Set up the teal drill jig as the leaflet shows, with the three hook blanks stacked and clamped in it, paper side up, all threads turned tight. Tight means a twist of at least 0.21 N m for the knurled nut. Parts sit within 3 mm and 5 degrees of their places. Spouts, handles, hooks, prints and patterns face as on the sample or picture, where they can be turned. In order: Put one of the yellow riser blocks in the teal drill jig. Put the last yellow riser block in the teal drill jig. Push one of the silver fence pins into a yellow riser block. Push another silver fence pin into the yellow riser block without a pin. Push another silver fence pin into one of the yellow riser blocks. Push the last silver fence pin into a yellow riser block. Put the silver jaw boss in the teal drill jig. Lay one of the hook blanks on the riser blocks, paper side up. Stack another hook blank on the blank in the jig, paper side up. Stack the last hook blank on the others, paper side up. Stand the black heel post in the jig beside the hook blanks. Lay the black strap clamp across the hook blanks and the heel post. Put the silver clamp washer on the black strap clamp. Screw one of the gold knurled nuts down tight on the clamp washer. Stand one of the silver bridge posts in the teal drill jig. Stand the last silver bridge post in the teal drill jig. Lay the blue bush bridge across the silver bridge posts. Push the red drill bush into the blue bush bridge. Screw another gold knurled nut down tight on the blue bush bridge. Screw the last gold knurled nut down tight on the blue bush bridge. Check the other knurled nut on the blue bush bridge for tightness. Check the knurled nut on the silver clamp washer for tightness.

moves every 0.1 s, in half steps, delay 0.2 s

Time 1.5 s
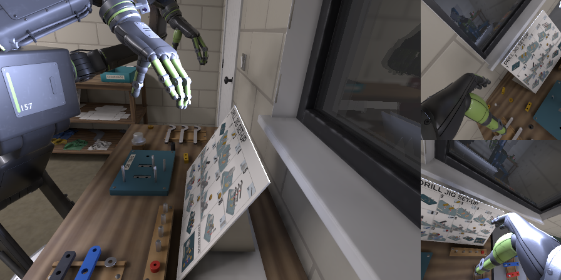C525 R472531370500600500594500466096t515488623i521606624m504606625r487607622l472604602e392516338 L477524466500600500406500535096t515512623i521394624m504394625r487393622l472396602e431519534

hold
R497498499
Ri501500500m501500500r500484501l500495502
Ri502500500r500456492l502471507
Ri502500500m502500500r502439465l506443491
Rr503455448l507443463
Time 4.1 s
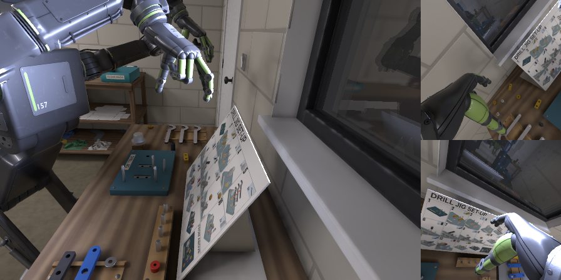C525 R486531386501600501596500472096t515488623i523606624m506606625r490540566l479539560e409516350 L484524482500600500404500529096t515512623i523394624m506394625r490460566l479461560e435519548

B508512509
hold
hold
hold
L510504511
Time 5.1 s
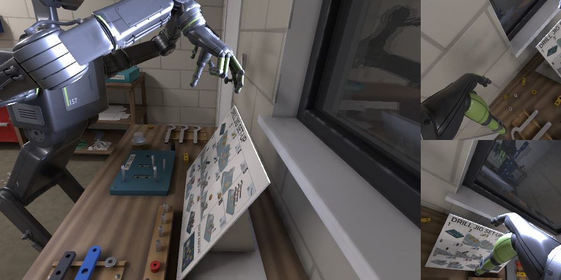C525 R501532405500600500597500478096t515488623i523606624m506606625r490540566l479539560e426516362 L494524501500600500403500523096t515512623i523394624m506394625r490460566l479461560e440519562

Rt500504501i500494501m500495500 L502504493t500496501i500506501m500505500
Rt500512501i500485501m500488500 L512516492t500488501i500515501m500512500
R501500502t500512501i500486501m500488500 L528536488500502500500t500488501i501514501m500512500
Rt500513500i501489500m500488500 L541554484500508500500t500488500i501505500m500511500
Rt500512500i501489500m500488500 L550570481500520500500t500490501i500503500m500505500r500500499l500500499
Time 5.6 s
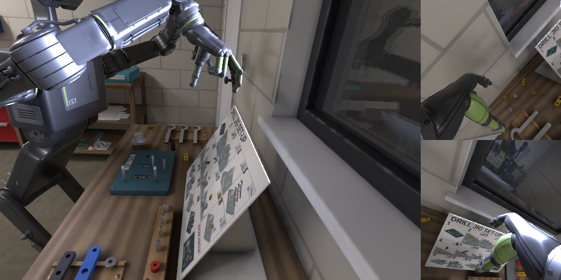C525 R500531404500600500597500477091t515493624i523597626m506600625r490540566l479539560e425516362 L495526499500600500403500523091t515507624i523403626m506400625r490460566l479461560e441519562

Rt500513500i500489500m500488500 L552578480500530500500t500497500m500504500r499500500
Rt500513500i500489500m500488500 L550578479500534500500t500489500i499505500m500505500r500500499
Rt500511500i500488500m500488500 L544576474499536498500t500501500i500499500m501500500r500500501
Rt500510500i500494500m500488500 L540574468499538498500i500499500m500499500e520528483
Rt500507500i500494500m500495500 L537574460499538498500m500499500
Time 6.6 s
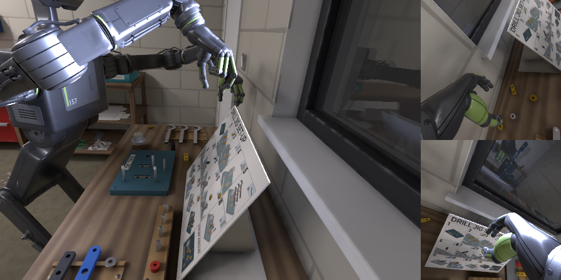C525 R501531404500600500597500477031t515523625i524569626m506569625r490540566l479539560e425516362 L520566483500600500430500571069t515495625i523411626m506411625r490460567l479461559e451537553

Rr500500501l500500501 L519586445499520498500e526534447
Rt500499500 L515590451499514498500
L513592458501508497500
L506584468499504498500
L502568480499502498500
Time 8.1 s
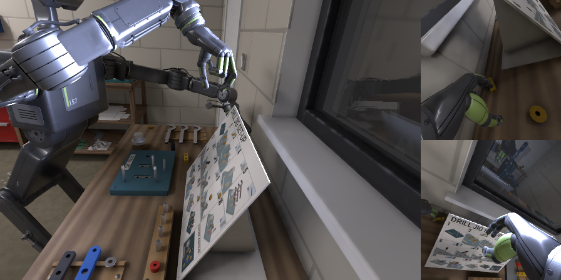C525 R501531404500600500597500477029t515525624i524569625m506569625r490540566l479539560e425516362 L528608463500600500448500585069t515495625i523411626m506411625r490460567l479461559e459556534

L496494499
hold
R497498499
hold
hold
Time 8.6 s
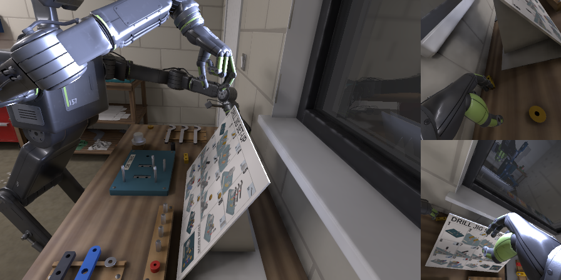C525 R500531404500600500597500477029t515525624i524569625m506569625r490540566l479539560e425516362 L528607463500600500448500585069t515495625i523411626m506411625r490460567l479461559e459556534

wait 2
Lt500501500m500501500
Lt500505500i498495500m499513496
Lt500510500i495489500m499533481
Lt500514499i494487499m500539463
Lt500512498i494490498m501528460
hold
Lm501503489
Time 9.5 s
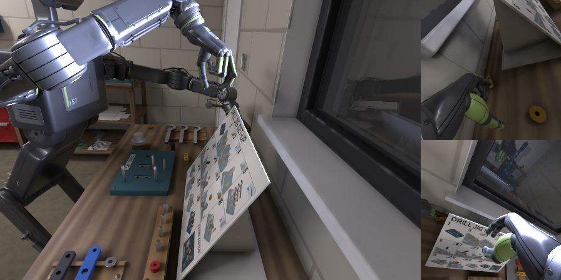C525 R500531404500600500597500477029t515525624i524569625m506569625r490540566l479539560e425516362 L528607463500600500448500585069t515508624i518397625m505451596r490460567l479461559e459556534

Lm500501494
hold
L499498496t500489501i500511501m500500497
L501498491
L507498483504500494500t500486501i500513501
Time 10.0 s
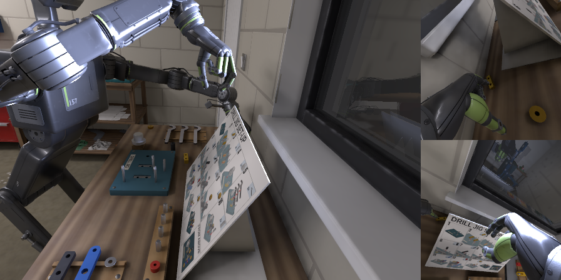C525 R500531404500600500597500477029t515525624i524569625m506569625r490540566l479539560e425516362 L528607463500600500448500585070t515511623i515395624m506457575r490460567l479461559e459556534

L512498473508502487500t500490501i500510501m500500499r500500499
L514498468513502481500t500496500i500504500m500499500
L513500464515502476500t500491500i500509500m500500499
L514500461516502471500t501479498i501520498m500500497r500500497l500499498
L514504461516502471500t500502500i500497500m500500501r500499500l500500501e511492463
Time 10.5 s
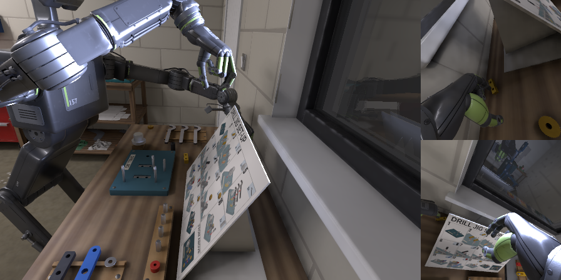C525 R500531404500600500597500477029t515525624i524569625m506569625r490540566l479539560e425516362 L532607457511599507449500586045t515495625i515413626m506456574r490460566l479461559e461555529

L516506461514502478500r500500501l500500501e510492454
L519508462508502487500m500500502
L515508470
L509504482
L502500493
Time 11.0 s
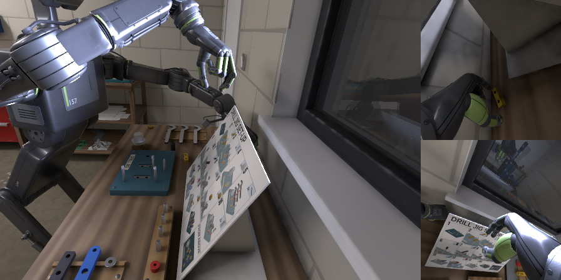C525 R500531404500600500597500477029t515525624i524569625m506569625r490540566l479539560e425516362 L537609447529594517450500587046t515495625i515412626m506456575r490460566l478461559e463553519

hold
hold
hold
L498498501
hold
hold
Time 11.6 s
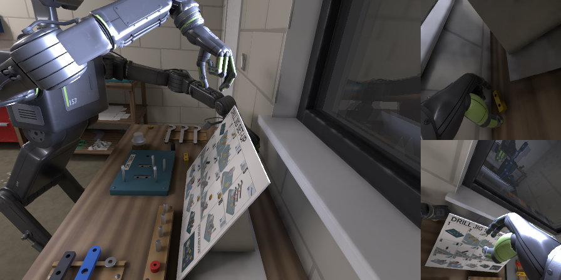C525 R500531404500600500597500477029t515525624i524569625m506569625r490540566l479539560e425516362 L539610446529594517450500587047t515496625i515411626m506456575r490460566l478461559e463554516

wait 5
L497502499
L499508498499500498500
L499516498
L497520499
L496516499
L496508501
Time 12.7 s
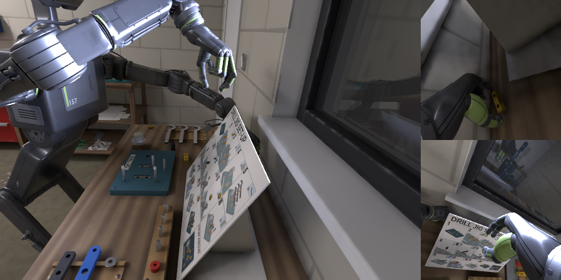C525 R500531404500600500597500477029t515525624i524569625m506569625r490540566l479539560e425516362 L539612446530594517450500587047t515496625i515411626m506456575r490460566l478461559e463555515

L498502501
hold
hold
hold
hold
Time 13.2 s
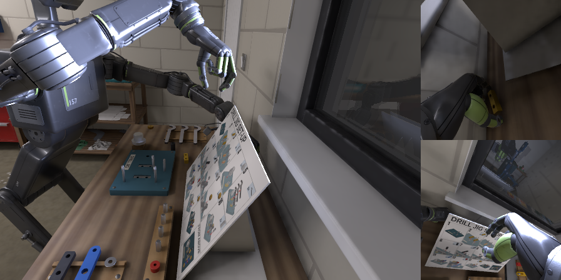C525 R500531404500600500597500477029t515525624i524569625m506569625r490540566l479539560e425516362 L539615445530594517450500587047t515496625i515411626m506456575r490460566l478461559e463557514

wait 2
Lt500497500i500504500
hold
Li500504500
Lt500497500i500504500
Li500504500
Li500504500
Lt500497500i500504500
Li500505500
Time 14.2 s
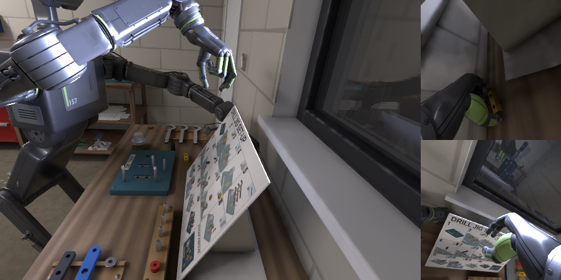C525 R500531404500600500597500477029t515525624i524569625m506569625r490540566l479539560e425516362 L539615445530594517450500587039t515491625i515418626m506456575r490460566l478461559e463557514

Lt500497500i500505500
Lt500499500i500503500
Lt500493499i500508499m500500498r500499498l500500499
Lt500487499i501513498m500500497r500500497l501500497
L496494501t501486499i502514498m500500497r500500497
L496486501t501484498i502516497m500500497r500500497l501499497
L491476510m500500497r500500497
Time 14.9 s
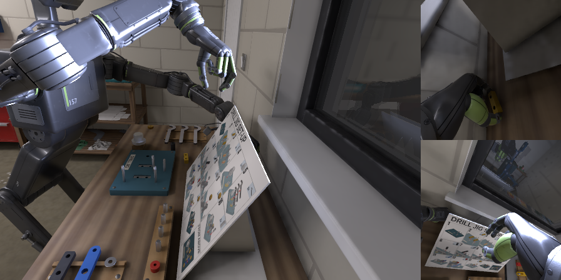C525 R500531404500600500597500477029t515525624i524569625m506569625r490540566l479539560e425516362 L539615445530594517450500587034t515489625i515423625m506456572r490460564l479461557e463557514

L478470522m500500497r500500497l500500498
L459468535500510500500m500500497r500500497l500500498
L438470542500522500500
L430474536500530500500m500500497r500499497l500499498e482486578
L430482524501536502500
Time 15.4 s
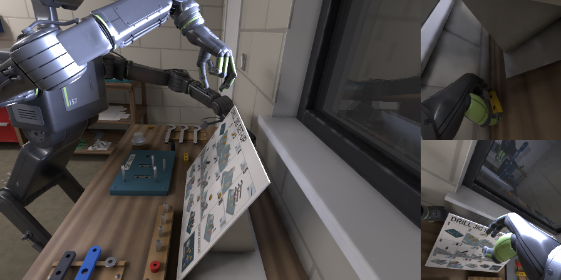C525 R500531404500600500597500477029t515525624i524569625m506569625r490540566l479539560e425516362 L535610450530594516452500588034t515489624i515423625m506456568r490460560l479460554e462554523

L436486511501538502500m500500497l500499498
L440490504501538502500m500499498r499499499
L442492498500538500500
L444492496500538500500
L445492493501536502500m500500499r500498499l500499500
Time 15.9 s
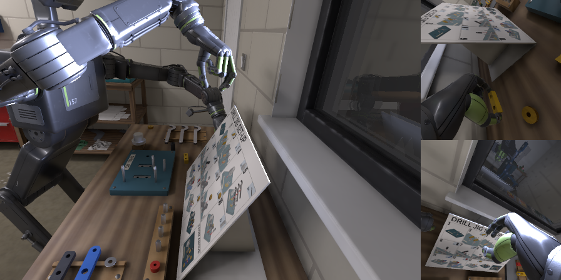C525 R500531404500600500597500477029t515525624i524569625m506569625r490540566l479539560e425516362 L518605455534594506482500598034t515489624i515423625m506456564r490459557l478459551e458552539

L446492491501536502500
L447494488500538500500
L449496486500538500500
L448494484501536502500e501500497
L448494484501536502500
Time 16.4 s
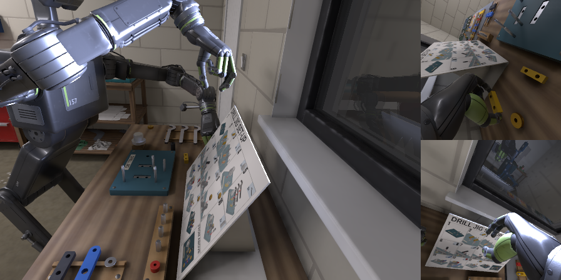C525 R500531404500600500597500477029t515525624i524569625m506569625r490540566l479539560e425516362 L504604453534594494517500599035t515489624i515423625m506455563r490457556l478458551e455554544

L450496483500536500500
L450496483500536500500
L450496483500538500500
L449496481501538502500
L449498481501536502500
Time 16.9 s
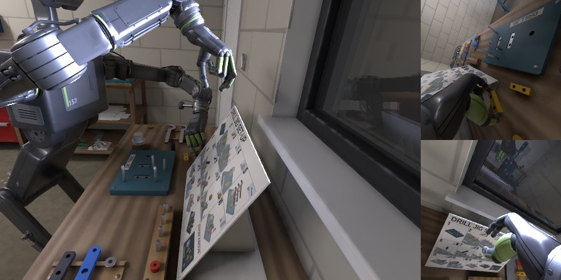C525 R500531404500600500597500477029t515525624i524569625m506569625r490540566l479539560e425516362 L490604449530594483549500587035t515489624i515423625m506455563r490457556l478458551e455555543

L451498481500536500500
L449498481500536500500
L449498481500536500500e511498475
L449498481500536500500e510500473
L449498481500538500500e511504469
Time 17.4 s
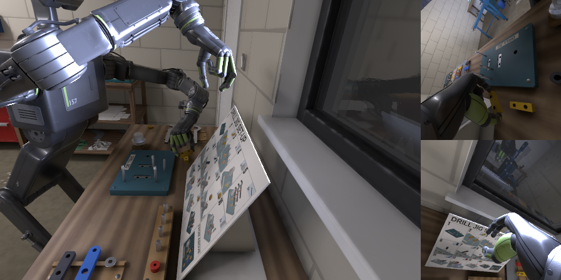C525 R500531404500600500597500477029t515525624i524569625m506569625r490540566l479539560e425516362 L477603443523594474576500565035t515489624i515423625m506455563r490457556l478458551e457557538

L448500484500536500500
L446500485501536502500
L446500483501536502500
L444502483500536500500
L440504485500534500500
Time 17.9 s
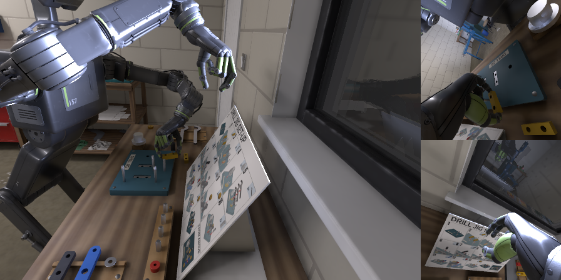C525 R500531404500600500597500477029t515525624i524569625m506569625r490540566l479539560e425516362 L461604438511594467595500532035t515489624i515423625m506455563r490457556l478458551e460558529

L440506486500532500500
L446508489500524500500e504506473
L458508493500512500500e502502487
L472506497500504500500
L485506499
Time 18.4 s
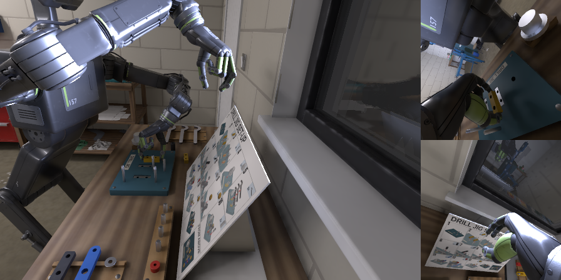C525 R500531404500600500597500477029t515525624i524569625m506569625r490540566l479539560e425516362 L447606435502594466600500506035t515489624i515423625m506455563r490457556l478458551e461560523

hold
hold
hold
hold
hold
L499500503
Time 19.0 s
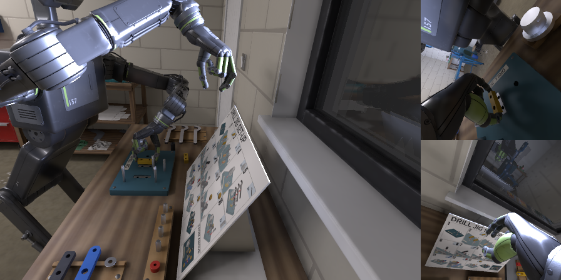C525 R500531404500600500597500477029t515525624i524569625m506569625r490540566l479539560e425516362 L444607434502594466600500505035t515489624i515423625m506455563r490457556l478458551e461561522

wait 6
L500500500
L500502500
L498504501498502501500
L498504501
L498506501
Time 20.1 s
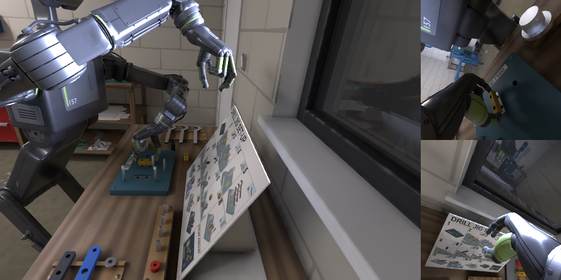C525 R500531404500600500597500477029t515525624i524569625m506569625r490540566l479539560e425516362 L444608434502594465600500505035t515489624i515423625m506455563r490457556l478458551e461562522

L498506501
L497504499
L497502499
L498504501
hold
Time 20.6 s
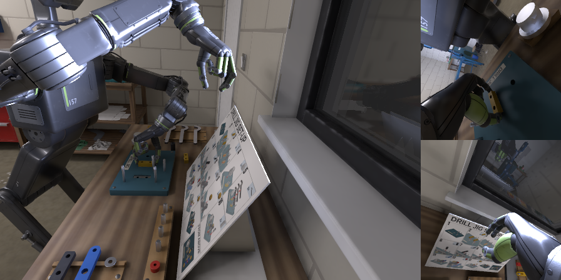C525 R500531404500600500597500477029t515525624i524569625m506569625r490540566l479539560e425516362 L444610434501594465600500504035t515489624i515423625m506455563r490457556l478458551e460563522

hold
L498504501
L496504501500498500500
hold
hold
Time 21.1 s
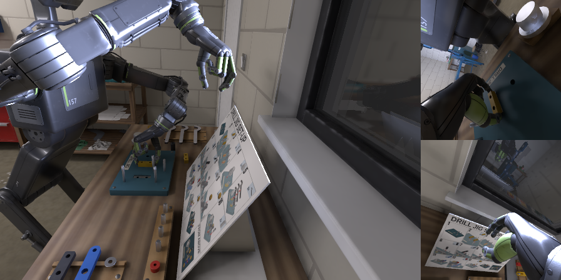C525 R500531404500600500597500477029t515525624i524569625m506569625r490540566l479539560e425516362 L444610434501593465600500504035t515489624i515423625m506455563r490457556l478458551e460563522

hold
Lt503484499i501514498
L497504503
hold
hold
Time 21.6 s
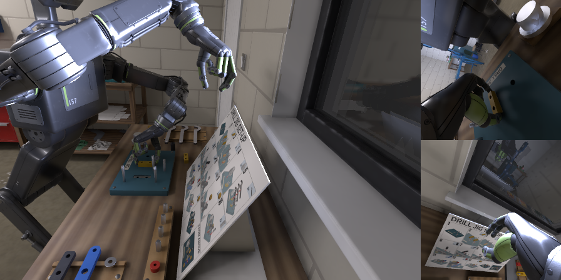C525 R500531404500600500597500477029t515525624i524569625m506569625r490540566l479539560e425516362 L444610434502593464600500505035t514489624i515424625m506455563r490457556l478458551e460563522

hold
L498500501
L498496501
L498492501
L496490501
L496492501
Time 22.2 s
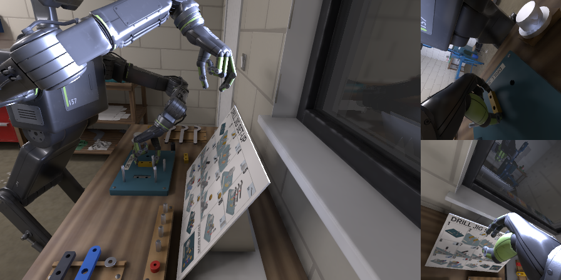C525 R500531404500600500597500477029t515525624i524569625m506569625r490540566l479539560e425516362 L444610434501594465600500505035t516489624i515423625m506455563r490457556l478458551e460563523

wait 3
Lt500484498
hold
hold
L500498500
L500498500499502498500
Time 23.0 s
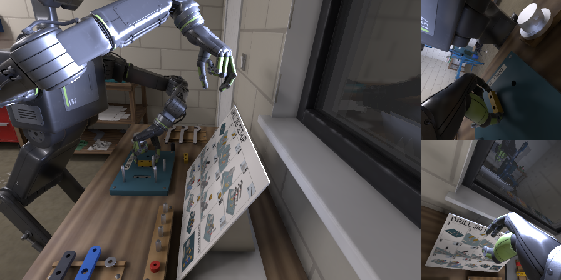C525 R500531404500600500597500477029t515525624i524569625m506569625r490540566l479539560e425516362 L444610434501594465600500505034t516489624i515423625m506455563r490457556l478458551e460563523

L499498498499504498500
L499500498
L498504501500502500500t499484498
L496504501
L498504501
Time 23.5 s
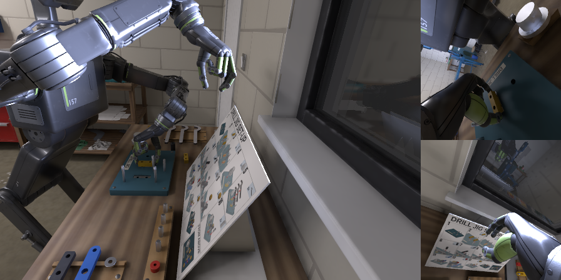C525 R500531404500600500597500477029t515525624i524569625m506569625r490540566l479539560e425516362 L444610434501593464600500503034t516489624i515423625m506455563r490457556l478458551e460563522

L498504501
hold
L498502501
hold
hold
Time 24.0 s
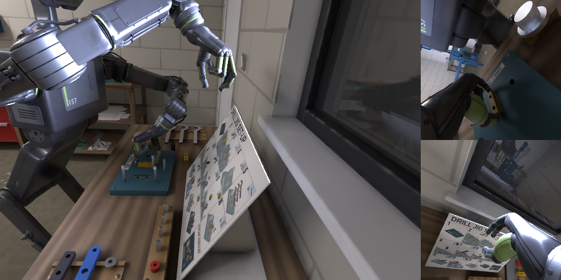C525 R500531404500600500597500477029t515525624i524569625m506569625r490540566l479539560e425516362 L444611434501593464600500502034t515489624i514423625m506455563r490457556l478458551e460563522

L499502503502498499500
L498502505502496499500
L498504505
hold
hold
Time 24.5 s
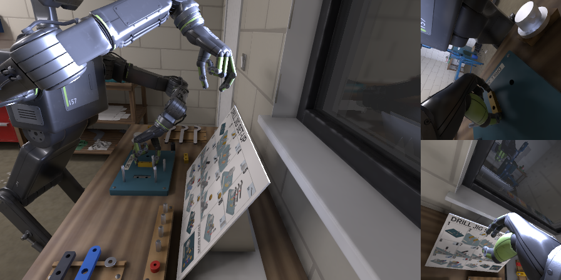C525 R500531404500600500597500477029t515525624i524569625m506569625r490540566l479539560e425516362 L444611434502594465600500504034t514488624i514423625m506455563r490457556l478458551e460563522

hold
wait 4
Lt500492499i501508499
L496500501t501500500i500501500
L498498501t500502500i500498500
Lt500503500i500495500
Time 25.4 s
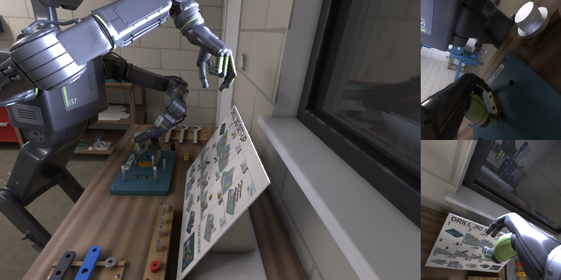C525 R500531404500600500597500477029t515525624i524569625m506569625r490540566l479539560e425516362 L444611435502594465600500504035t514489624i514423625m506455563r490457556l478458551e460563523

L498490501t500508500i500488500m500501503r500501502l500501501
L499480503i501488500m500501506r500504504l501502505
L506470506500496500500t501502500i501494500m500500507r500501505l500501503
L514464510502490499500m500500506r500501503l501502503
L522472514504478501500i500501500m500500505r500499504l501502503e501476523
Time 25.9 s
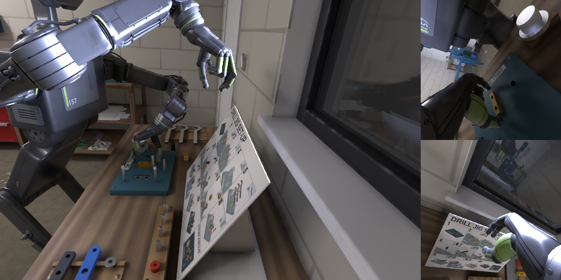C525 R500531404500600500597500477029t515525624i524569625m506569625r490540566l479539560e425516362 L445608435502594465600500505049t514497624i515410625m506456568r490460560l478460555e460562524

L524484515506470500500i500501500m500500504
L522490516507466502500r500499503
L522492514507464502500r500500502l500500502
L521494512507464502500
L519494513507466502500r500501501
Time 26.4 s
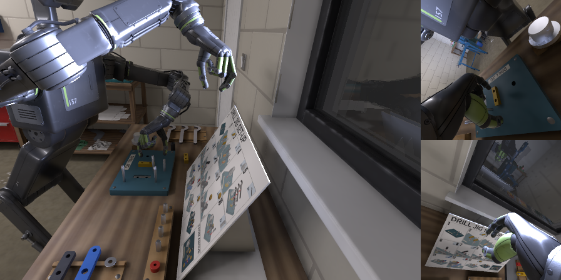C525 R500531404500600500597500477029t515525624i524569625m506569625r490540566l479539560e425516362 L450603439509595471596500528047t515496624i515411625m506456574r490459564l479462558e460558529

L519496513508466504500r500501501l500499501
L518496511506464504500
L518496511506464504500e496486518
L519496513506466504500
L521498512506466504500
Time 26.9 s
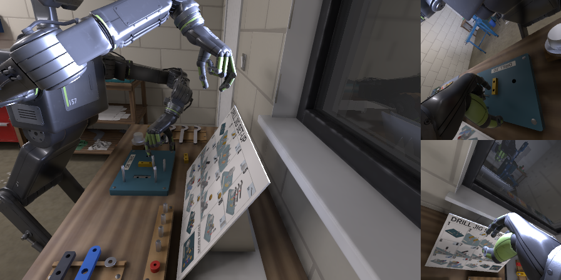C525 R500531404500600500597500477029t515525624i524569625m506569625r490540566l479539560e425516362 L457603443514597482579500561047t515496624i515411625m506456574r490460566l478461560e458555537

L520498510506464504500
L518498511504464505500
L519498513504466505500
L519498513504466505500
L520498510504466505500
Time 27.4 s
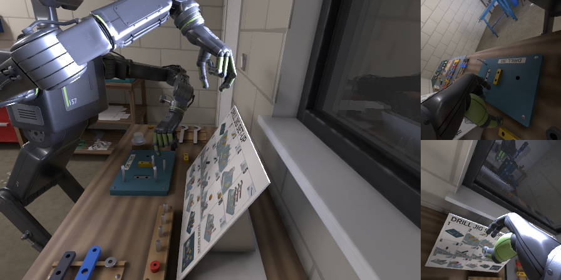C525 R500531404500600500597500477029t515525624i524569625m506569625r490540566l479539560e425516362 L463603446513599491555500583047t515496624i515411625m506456574r490460566l478461560e456553542

L520500510503464508500e496488512
L521500512503464508500
L522500514502466506500
L521502512502466506500
L522504514503466508500
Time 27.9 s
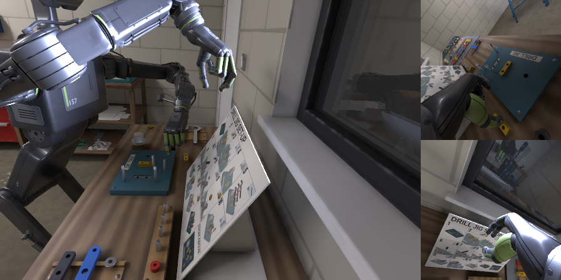C525 R500531404500600500597500477029t515525624i524569625m506569625r490540566l479539560e425516362 L469603449509600497528500596047t515496624i515411625m506456574r490460566l478461560e455551545

L522504514501466508500
L523504513500464506500
L524506515500466506500
L522510514499474504500
L522514514501482502500
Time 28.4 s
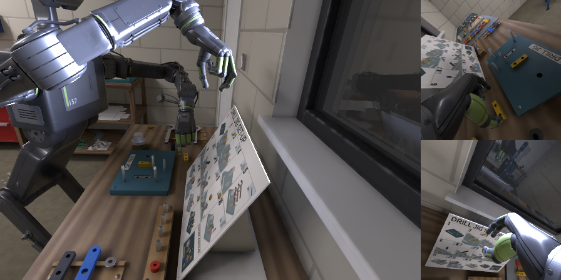C525 R500531404500600500597500477029t515525624i524569625m506569625r490540566l479539560e425516362 L476605453501600500493500600047t515496624i515411625m506456574r490460566l478461560e453550549

L513514508
L505510502500498500500
hold
hold
hold
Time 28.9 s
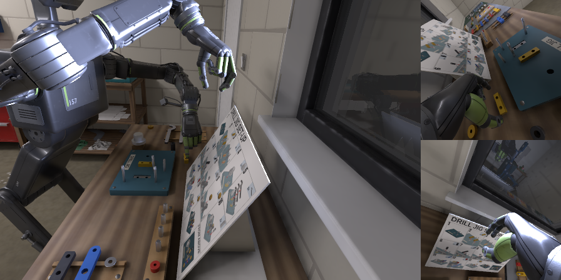C525 R500531404500600500597500477029t515525624i524569625m506569625r490540566l479539560e425516362 L479608455500600500485500599047t515496624i515411625m506456574r490460566l478461560e452552550

hold
hold
hold
hold
L495498498
hold
L497498499
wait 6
Li501499500m500500501
Lt500504501i502495501m499499512
Lt500510501i505491501m498486535
Lt500514499i506490500m499464546
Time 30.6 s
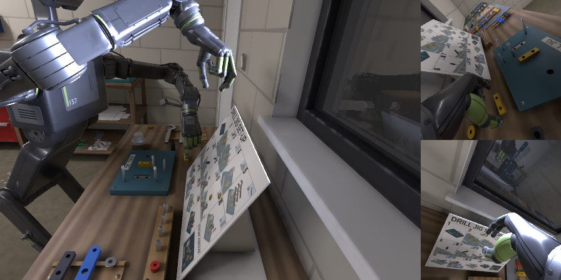C525 R500531404500600500597500477029t515525624i524569625m506569625r490540566l479539560e425516362 L479608455500600500485500599048t515496624i515410625m506456575r490460566l478461560e452552550

Lt500511498i507489498m501443535
Li504493498m502453514
Lt500503499m501473501
hold
Lm500497500
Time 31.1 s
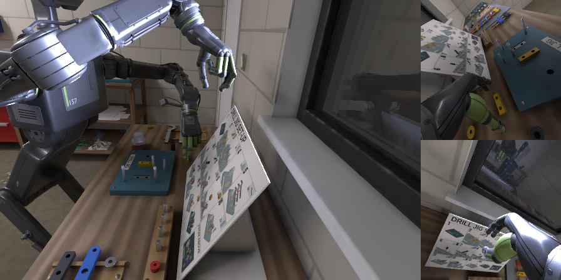C525 R500531404500600500597500477029t515525624i524569625m506569625r490540566l479539560e425516362 L479608455500600500485500599096t515511623i523395625m506403626r490460566l478461560e452552550

Lt500489501i500512501m500513500
Lt500484501m500512500
Lt500486501i500513500m500512500
Lt500496500i500501500m500501500
Lt500491500i500505500m500506500r500500498l501500498
